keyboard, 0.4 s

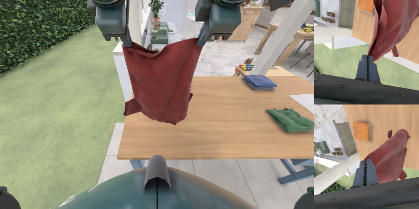R 126 100 362, -1 79 62, 0 62 -79, 3. L -85 101 360, 1 79 62, -1 62 -79, 2. Base. Head 0 45. Camera 1376, 0 70 71, 100 0 0

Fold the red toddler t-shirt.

R> x1 L> x1
